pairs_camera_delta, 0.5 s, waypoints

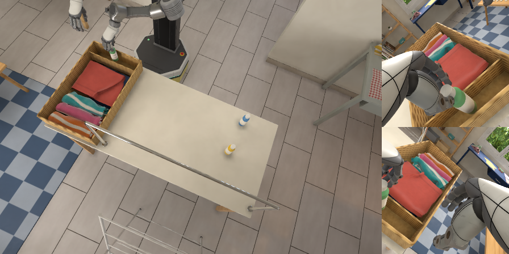R -649 -621 1372, -10 34 93, -26 90 -36, 61, tips 12 12 134, 25 90 135, 7 90 135, -11 90 131. L -506 -514 1436, -10 34 93, 55 -77 34, 20, tips 16 -35 133, 25 -71 135, 6 -71 135, -11 -66 131. Base. Camera 2218, 10 -34 -93

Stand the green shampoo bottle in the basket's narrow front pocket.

R: position x=+0 y=+0 z=+0 rotation rx=+0.0 ry=+0.0 rz=+0.0 grip=+1 thumb thumb_x=+0 thumb_y=+1 thumb_z=+0 index index_x=+0 index_y=-1 index_z=+0 middle middle_x=+0 middle_y=+0 middle_z=+0 ring ring_x=+0 ring_y=-1 ring_z=+0 | L: position x=-4 y=+14 z=+39 rotation rx=+0.0 ry=-0.1 rz=+0.0 grip=-15 thumb thumb_x=+0 thumb_y=-18 thumb_z=-6 index index_x=-2 index_y=+12 index_z=-4 middle middle_x=+0 middle_y=+6 middle_z=-2 ring ring_x=+0 ring_y=+1 ring_z=+0 | base forward=+0 left=+0 turn_left=+0.0
